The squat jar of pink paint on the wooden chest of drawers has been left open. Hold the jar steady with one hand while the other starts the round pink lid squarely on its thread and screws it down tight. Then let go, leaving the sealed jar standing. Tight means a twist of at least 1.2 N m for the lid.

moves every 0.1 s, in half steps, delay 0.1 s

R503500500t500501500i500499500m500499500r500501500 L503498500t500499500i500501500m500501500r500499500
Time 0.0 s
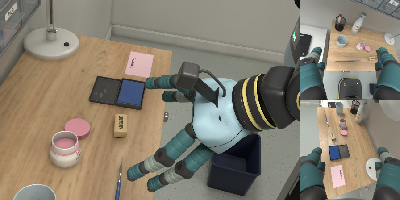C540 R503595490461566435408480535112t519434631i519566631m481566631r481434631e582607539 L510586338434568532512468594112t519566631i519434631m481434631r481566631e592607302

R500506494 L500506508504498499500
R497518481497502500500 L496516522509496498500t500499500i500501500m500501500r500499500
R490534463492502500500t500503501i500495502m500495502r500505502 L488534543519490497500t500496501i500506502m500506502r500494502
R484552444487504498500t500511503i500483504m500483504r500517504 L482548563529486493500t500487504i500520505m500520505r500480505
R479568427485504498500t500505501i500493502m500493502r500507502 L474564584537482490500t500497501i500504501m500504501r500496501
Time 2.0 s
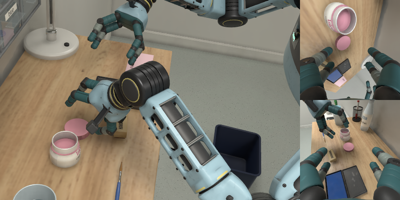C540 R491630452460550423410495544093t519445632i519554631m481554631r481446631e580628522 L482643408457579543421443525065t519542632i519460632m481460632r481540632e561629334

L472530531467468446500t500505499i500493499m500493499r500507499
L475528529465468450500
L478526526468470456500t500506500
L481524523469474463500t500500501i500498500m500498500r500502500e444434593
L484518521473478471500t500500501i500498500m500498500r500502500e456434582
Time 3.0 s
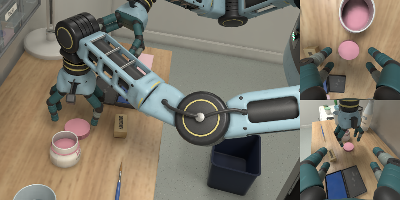C540 R491630452460550423410495544094t519445631i519555631m481555631r481445631e580628522 L474654416499600501400499502074t519545632i519455631m481455631r481545631e537609371

hold
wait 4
R504498499
hold
hold
hold
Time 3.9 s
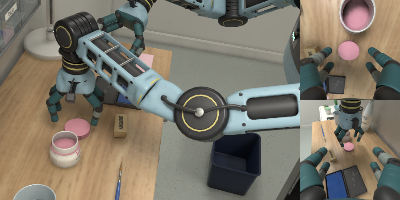C540 R491630452460550423410495544094t519445631i519555631m481555631r481445631e580628522 L474654416500600499400500501074t519545631i519455631m481455631r481545631e536608372

R503498497 L504510499i500501500m500501500r500499500
L504522499t500495500i500510500m500510500r500490500
L506538500t500496500i500504500m500504500r500497500
L504544502t500493500i500512500m500512500r500488500
L506544500t500483498i500525496m500525496r500475496
L506538500t500498500i500503500m500503500r500497500
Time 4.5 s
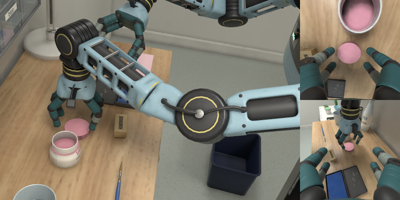C540 R491630452460550423410495544094t519445631i519555631m481555631r481445631e580628522 L474660417500600499400500501063t519541631i519461631m481461631r481539631e537609373

L506526500t500503500i500493500m500493500r500507500
L503518500m500485501
L503518500500500500500m500483502r500511500
L500514497t500495500i500501500m500498502r500496500
Lt500495500i500501500m500500501r500495500
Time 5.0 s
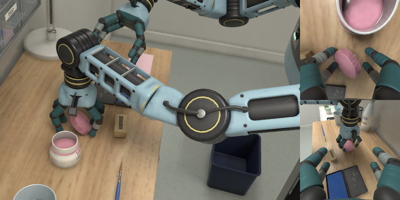C540 R492629452460550423410495544094t519445631i519555631m481555631r481445631e580628522 L475664417500600500400500501060t519539631i519462631m481465630r481537631e538611374

Li500501500m500501500r500495500
Lt500495500i500499500m500498500r500495500
Lt500495500r500495500
Lt500495500r500495500
Lt500495500r500495500
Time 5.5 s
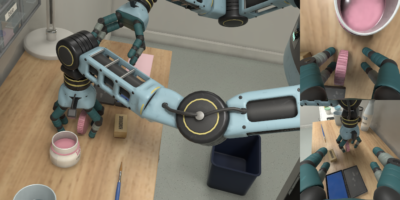C540 R492629452460550423410495544094t519445631i519555631m481555631r481445631e580628522 L474665417500600500400500501053t519532631i519462631m481462631r481532631e538611374

Lt500494500r500495500
Lt500494500r500495500
Lt500494500r500495500
Lt500494500r500495500
Lt500494500r500495500
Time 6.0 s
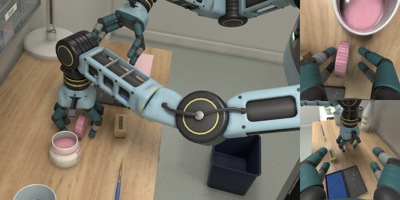C540 R491630452460550423410495544094t519445631i519555631m481555631r481445631e580628522 L474665417500600500400500501046t519524631i519462631m481461631r481526631e538611374

Lt500494500r500495500
Lt500494500r500495500
Lt500494500r500495500
Lt500494500r500495500
Lt500494500r500495500
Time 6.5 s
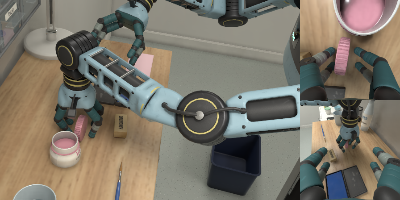C540 R491630452460550423410495544094t519445631i519555631m481555631r481445631e580628522 L474665417500600500400500501037t519515631i519462631m481461631r481519631e538611374

Lt500494500r500495500
Lt500494500r500495500
Lt500495500r500495500
Lr500495500
Lr500495500
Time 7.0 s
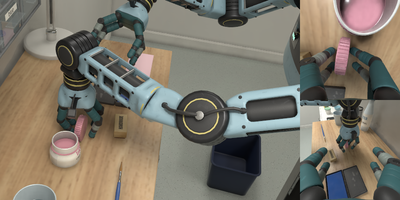C540 R491630452460550423410495544094t519445631i519555631m481555631r481445631e580628522 L474665417500600500400500501028t519506632i519462631m481461631r481512631e538611374

Lr500495500
Lr500495500
Lt500493497i500512499m500512499r500491496
Lt500500499i500505500m500505500r500498500
Lt500501500i500505500m500505500
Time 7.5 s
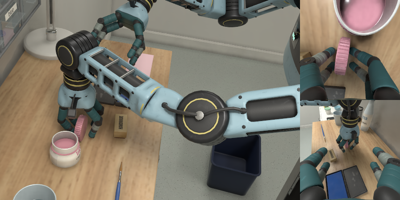C540 R491630452460550423410495544094t519445631i519555631m481555631r481445631e580628522 L474665417500600500400500501024t519503631i519463631m481463631r481505631e538611374

Li500505500m500505500
Lr500501501
Lm500505500
Li500505500m500505500
Li500504500m500505500
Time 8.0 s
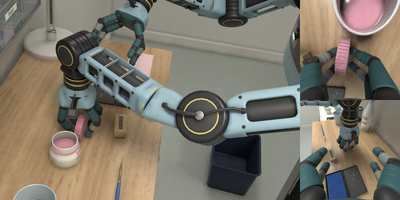C540 R491630452460550423410495544094t519445631i519555631m481555631r481445631e580628522 L474665417500600500400500501016t519504631i519471631m481471631r481504631e538611374

Li500504500m500505500
Li500504500m500505500
Li500504500m500505500
Li500504500m500505500
Li500504500m500505500
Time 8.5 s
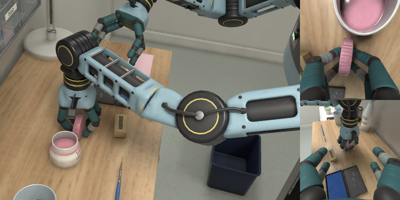C540 R491630452460550423410495544094t519445631i519555631m481555631r481445631e580628522 L474665417500600500400500501011t519504631i519477631m481478631r481504631e538611374

Li500504500m500505500
L503496497500498500500i500504500m500505500
L503482497500490500500i500504500m500505500
L503462494500478500500i500504500m500505500
L502434493500460500500i500504500m500505500
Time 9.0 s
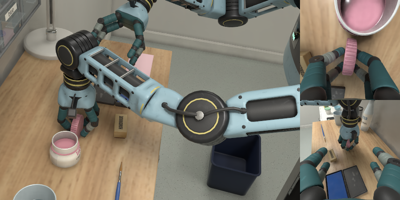C540 R491630452460550423410495544094t519445631i519555631m481555631r481445631e580628522 L474665417500600500400500500005t519504631i519483631m481485631r481504631e538611374

R502500496i500498500m500498500r500502500 L500414489500444500500i500498500m500505500
R498506483499500499500i500499500m500499500r500501500 L499400482500426500500m500505500e484464482
R491514467 L498400472500412500500m500505500e481458474
R485524443500502497500t500501500 L496418457500400500500m500506500e483462467
R479534421502502496500t500500499i500499500m500499500r500501500 L494444446501396499500t500493497i500511497m500511495r500489495e489474464
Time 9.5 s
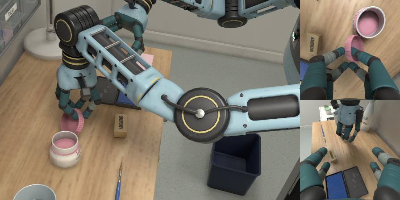C540 R491631450460550423410496544093t519445631i519554631m481554631r481446631e579628521 L474648415500600500409500459006t519504631i519482631m481491632r481505631e535606370

R471544401502504496500t500505500i500491501m500491501r500509501 L493472439501396499500t500483490i500527487m500526484r500473483e496488463
R466554387500504494500t500502500i500498500m500498500r500502500 L493492436501402499500t500474482i500539475m500537470r500461468e497492459
R467560381497504497500t500507501i500489501m500489501r500511501 L492502442499410499500t500475482i500539473m500538468r500460466e500494465
R468562385493504501500t500501500i500502500m500502500r500498500 L492504447499422499500t500477483r500461466
R473562400487504507500t500499500 L496502457499436499500t500478484
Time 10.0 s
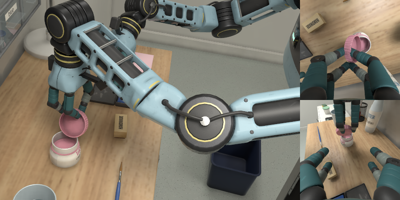C540 R485639433461551424411499545085t519448631i519550632m481550632r481450632e572631507 L472641404500600500454500411000t519500629i519486630m481494631r481503631e534603361

R478560417481504509500t500498499e500524424 L499502466500448500500
R483556434480504510500i500502499m500502499 L500502476500462500500
R488548449480504510500 L501500483500474500500
R492536464484504509500 L502498490500486500500
R495524477488504508500 L503498497
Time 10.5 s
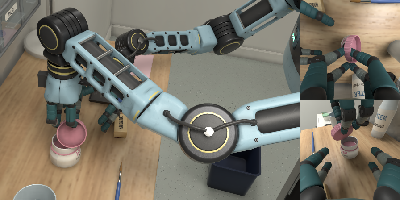C540 R479652412457540419412500547086t519449631i519551631m481551631r481449632e571635493 L471642396500600500496500400000t519500628i519486630m481494631r481503631e535604357

R499512487
hold
hold
R503500500
hold
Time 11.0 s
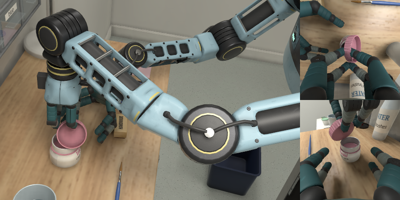C540 R478656409455534418412500548086t519449631i519551631m481551631r481449632e572636489 L471642395500600500499500400000t519500628i519486630m481494631r481503631e535604357

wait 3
R503498503 L504498502
Lt500479485i500539472
hold
hold
R509486513500498500500t500502500i500499500m500499500r500499499 L504488504506504500500
R513474526499496501500t500504500i500496500m500496500r500503499 L507478510513508502500
R521458543496494501500 L511472515524516502500
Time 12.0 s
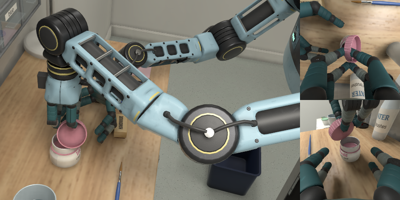C540 R478655409455534418412500548085t519449631i519551631m481551631r481449632e572637489 L471642395500600501498501400000t519500628i519486630m481494631r481503631e535604357

R525448553496492501500t500505500i500495500m500495500r500505500 L515474519532520506500
R526446555496490501500t500503500i500498500m500498500r500502500 L515482522539526507500
R522452548497492503500t500508501i500489501m500489501r500511501 L516490523544528509500
R518464535497494503500t500501500i500498500m500498500r500504500 L516498526545528510500
R512474525499496501500i500499500m500499500 L516502526545528513500
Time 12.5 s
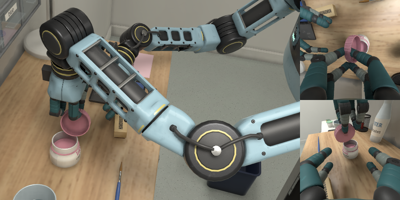C540 R483646419459532415410500544073t519456631i519545631m481545631r481454631e575637499 L473637400498597523483523404000t519500628i519486630m481494631r481503631e537608351

Rt500498500 L516504526546528515500
L517504525545528516500
Rr500499500 L517506525546526517500
L516506526545524519500e533546491
L515506525543522520500
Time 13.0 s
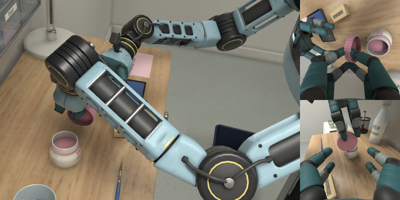C540 R484643422460531414409500542072t519456631i519544631m481544631r481456631e575636501 L476638406496584554461548422000t519500628i519486630m481494631r481503631e544616345

L513504523537518520500
L513504520532516517500t500479486i500539471
L512504516526512514500
L508502512519508509500
L507502507512506508500
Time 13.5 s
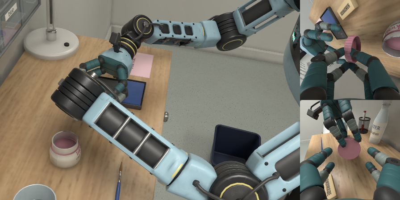C540 R484643422460531414409500542072t519456631i519544631m481544631r481456631e575636501 L478639411495566575444560443000t519500628i519486630m481494631r481503631e550624344

L504500504507502505500
R504498502
L503498503501500501500
hold
hold
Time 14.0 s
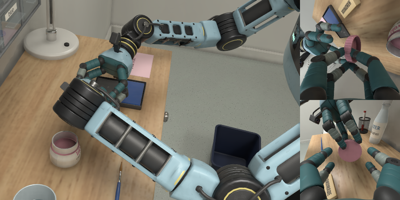C540 R484643422460531414409500542072t519456631i519544631m481544631r481456631e575636501 L478639413494562578441561448000t519500629i519486630m481494631r481503631e551626344

hold
R495502488t500503500i500496500m500496500r500504500
R490506477t500508500i500488500m500488500r500512500
R486510467501500499500t500505500i500492500m500492500r500508500
R486510464t500511499i500483498m500483498r500517498
R490508471501502499500t500498500i500504500m500504500r500496500 Lt500480487i500539470
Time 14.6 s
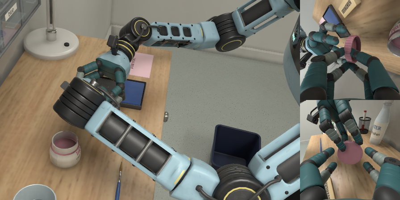C540 R483644420460531414409500542062t519460631i519538631m481538631r481462631e574636499 L478639413494562578440561448000t519500629i519486630m481494631r481503631e551626344

R495504480
Rt500494500i500509500m500510500r500490500
Rt500497500i500505500r500495500
Rt500499500i500502500m500502500
hold
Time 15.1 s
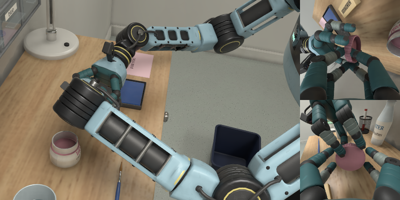C540 R481645415460532414410500543065t519459631i519541631m481541631r481460631e572635496 L478639413494562578440561448000t519500629i519486630m481494631r481503631e551626344

Rt500505500i500495500m500494500r500505500
Rm500495500
Rt500505500i500495500m500495500r500505500
Rt500505500i500495500m500495500r500505500
Rt500505500i500495500m500495500r500505500
Rt500507499i500488499m500488499r500512499
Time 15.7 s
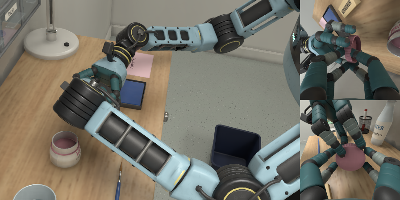C540 R481645415460532414410500543056t519464631i519536631m481536631r481464631e572635496 L478639413494562578440561448000t519500629i519486630m481494631r481503631e551626344

Rt500517496i500472493m500473493r500527493
Rt500520495i500469491m500470491r500529491
Rt500515497i500476494m500477494r500521494
Rt500510498i500483496m500485496r500514496
Rt500506499i500488498m500490498r500509498
Rt500504500i500492499m500493499r500505499
Rt499502500i500495499m500496499r500503500 L503500500
Ri500496499m500497500r500502500
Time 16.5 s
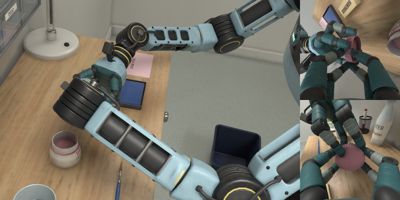C540 R481645415460532414410500543048t519468631i519532631m481531631r481470631e572635496 L478639413494562578440561448000t519500629i519486630m481494631r481503631e551626344

Lt500485491i501532479m500530478r500469476
Rt500505499i500492499m500493499r500506499 L503498500t500495497i500512495m500511494r500488494
Rt500506499i500490498m500490498r500508498 L503496500t500501500i500499500m500499500r500501500
Rt500507499i500489498r500509498 L501496499t500503500i500497500m500497500r500503500
Rt500506499i500490498m500491498r500508499 L501494499t500505500i500495500m500496500r500505500
Rt500505499i500491499m500493499r500506499 L500494497t500522501i500482500m500485500r500519500
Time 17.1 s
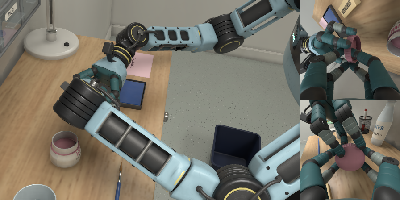C540 R481645415460532414410500543048t519468631i519532631m481531631r481470631e572635496 L478639412494562578440561448002t519502629i519484630m481491631r481505631e551626344

Ri500492499 L502494496t500530502i500469500m500477500r500527500
Rt500504499i500493499m500494499r500505499 Li500478501
Rt500505500r500506499 L503496497i500491500
Ri500492499m500493499 Lt500504500i500504500
Rt500507500i500490499m500491499r500509499 L503494497t500501500i500508500
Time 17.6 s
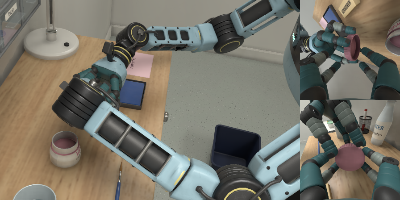C540 R481645415460532414410500543048t519468630i519532631m481531631r481469631e572635496 L478638412494562578440561448056t519531631i519459631m481471631r481529632e551625344

Rt500507499
Rt500506499i500491499m500492499r500508499 L503494497m500499500
Rt500504499i500493499m500494499r500505499 L503494494
Rt500502499i500495499m500496499r500503499 L503490489
Rm500497500r500502500 L504482480
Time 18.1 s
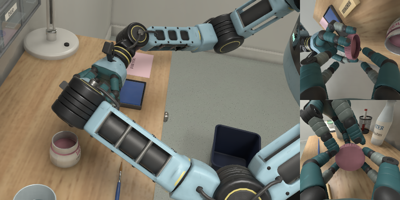C540 R481645415460532414410500543048t519468631i519533631m481531631r481470631e572635496 L478637411494562578440561448050t519533631i519466631m481467631r481533631e551625343

Rm500496499 L505474470
Rt499507500i500491499m500492499r500508499 L506468462
Rt499510498i500486497m500487497r500513497 L506466459
Ri500485497m500487497r500514497 L506470465
Rt500508499i500487498m500489498r500511498 L504476475
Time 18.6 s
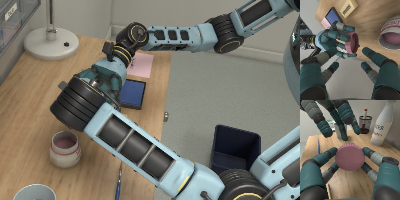C540 R481645415460532414410500543048t519468631i519532631m481531631r481469631e572635496 L479633405494562578441561447050t519533631i519466631m481467631r481533631e552623340

Rt500505500i500490499m500491499r500507499 L503486486
Rt500504500i500493499m500494499r500505499
Rt500503500i500494499m500495499r500504500
Ri500495499m500496499r500504499
Ri500494499
Rt500505499i500493499m500494499r500506499
R503500503503500497500t500506499i500491499m500492499r500508499
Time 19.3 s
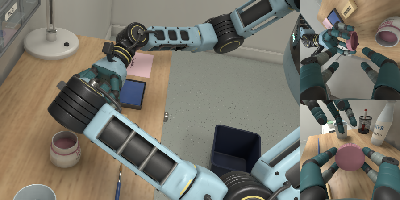C540 R481645415460532414410500543049t519468631i519533631m481531631r481469631e572635496 L479629401494562579440561448050t519533631i519466631m481467631r481533631e552622338

R503502506507502493500t500507499i500490498m500491499r500509499
R504506510513504485500r500508499
R505510514519506477500t500505499i500491498m500492499r500507499
R505514520525508471500t500504499i500493499m500494499r500506499
R505516523528510469500i500494499m500495499r500505499e473474503 L503498500
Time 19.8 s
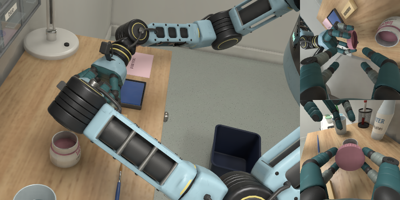C540 R481647417461543418411505545048t519468631i519532631m481531631r481469631e570633497 L479629401494562578440561448050t519533631i519466631m481467631r481533631e552622338

R503516524530512467500r500504499
R503518521531514466500i500493499m500494499r500506499
R503518521531514466500t499506500i500491499m500492499r500508499
R505518523532516467500i500489498m500491498r500509498
R505518523534516469500t500507499
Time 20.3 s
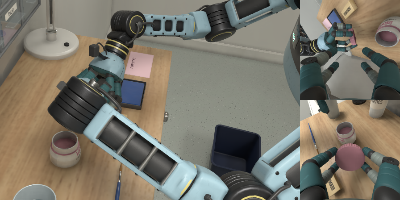C540 R481651421467565432417514554048t519468630i519532631m481531631r481469631e564628498 L479629401494562578440561448050t519533631i519466631m481467631r481533631e552622338

R506518521534518469500t500506499i500490499r500508499
R505518520535518470500t500505499i500492499m500493499r500506499
R503520519535520470500t500504499i500493499m500494499r500505499
R504520516535520473500i500494499m500495499
R502522514535520473500
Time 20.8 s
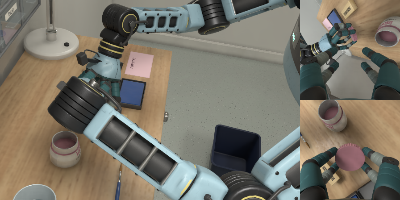C540 R482657426478588457430517569048t519468631i519532631m481531631r481469631e558621494 L479629401494562578440561448050t519533631i519466631m481467631r481533631e552622338

R502522511536520475500t500506500i501491499m501492499r501508499
R501524507538522476500t499507499i501489498m501490498r501509498
R500524503535522479500
R500524500533520483500t500506499i501490498m501491499r501508499
R500520500526516487500t500505499i501491498m501493499r501506499
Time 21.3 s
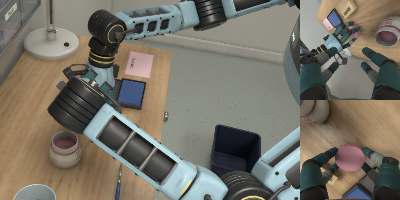C540 R482663428490598484444508582048t518468631i519532631m481531630r481470630e551612482 L479629401494562578440561448050t519533631i519466631m481467631r481533631e552622338

R501516501522512491500t500504500i501492499r501505500
R503510503516508494500i501493499m501494499
R503506503510506496500
R504502502t500506499i501492499m501493499r501507499 L503498503
R504500502503502500500
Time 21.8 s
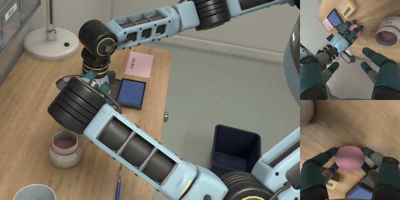C540 R481666428496600497451500587048t519468631i519532631m481531631r481469631e550605470 L479629401494562578440561448050t519533631i519466631m481467631r481533631e552622338

Rt500503500i500496500m500497500r500504500
R506498503t500499500i500499500m500500499r500499500
Rt500497500i500502500m500502500r500497500
Rt500495500i500504500m500504500r500495500
Rt500491500i500509500m500509500r500490500
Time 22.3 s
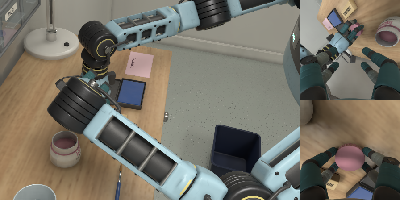C540 R481666428496600498451500587052t519466631i519534631m481533630r481467631e550604469 L479629401494562579440561448050t519533631i519466631m481467631r481533631e552622338

hold
Rt500496500m500507500r500494500
Ri500502500
R504492504496498501500
R507478507490496504500
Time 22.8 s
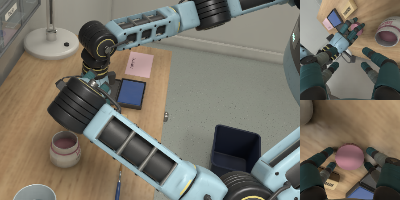C540 R481666428496600498451500587067t519458631i519541631m481541631r481459631e550604469 L479629401494562579440561448050t519533631i519466631m481467631r481533631e552622338

R508460512481494509500t500499500i500501500r500499500
R510442520470492514500e512548592
R516432532461486520500t500498500i500503500m500502500r500497500 L504502510496500498500t500502500i500499500m500498500r500501500
R522428548455478528500 L506508519490500498500
R527432562452472536500t500496500i500504500m500504500r500496500 L506516533480498496500t500505500i500496500m500495500r500504500
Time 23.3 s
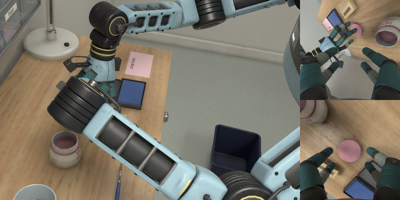C540 R483656431488597480445510583069t519457631i519543631m481542631r481457631e551611484 L479630401494562578441561447051t519534631i519466631m481467631r481533631e551622338

R532436574452466542500 L508524547470496495500m500496500r500504500
R535444579453464546500t500496500i500504500m500505500r500496500 L510534564459494494500t500507500i500493500m500493500r500507500
R536450581457464548500 L511542577449494492500t500505500r500506500e461482561
R534456575461468549500t500497500i500504500m500504500r500496500 L511548580444492492500t500505500i500494500m500494500r500507500
R530460568467472547500 L510552575441492492500t500503500
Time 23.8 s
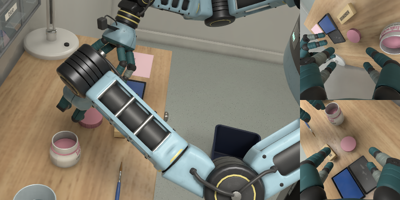C540 R488644444471580448425515565078t519453631i519547631m481547631r481453631e566623511 L480636411496578563444550434064t519540631i519461631m481460631r481539631e547620344

R525466556473478541500t500497500i500503500m500503500r500497500 L509550565442492493500t500503500i500497500m500497500
R521472546477484534500e561518531 L508550556444492495500i500498500
R516480535483488526500i500502500r500498500 L507546546448492496500t500501500
R512486525488492519500 L506540536453492497500
R507490513492494512500 L506534527460494498500
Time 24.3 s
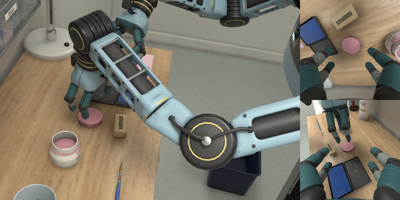C540 R493637456460557428413502550085t519449631i519550631m481550631r481450631e582628523 L481649425499598522452519415071t519544631i519456631m481456631r481544631e538613361

L505528520467494500500
R503498500 L505520514475496499500
L504514510483496499500
L503508506490498501500
hold
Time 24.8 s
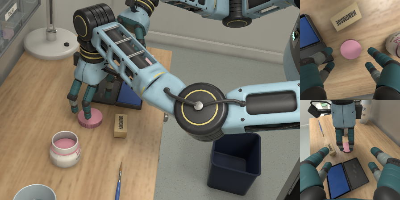C540 R493636457459553426412500548085t519449631i519551631m481550631r481449631e584629524 L482654429500600501455501411072t519544631i519456631m481456631r481544631e536608374

L503500500499500501500
hold
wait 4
R502500496 L503500494
hold
hold
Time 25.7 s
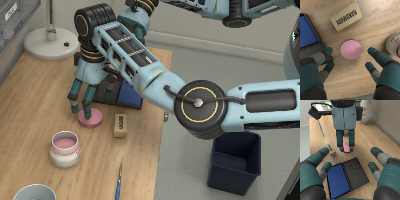C540 R493636457459553426412500548085t519449631i519551631m481550631r481449631e584629524 L482654429500600500455500411072t519544631i519456631m481456631r481544631e536608375

R503498497
R503498497
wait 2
L501510499t500497500i500504500m500504500r500496500
L500522497t500492500i500512500m500512500r500488500
L500538494t500494500i500508500m500508500r500492500
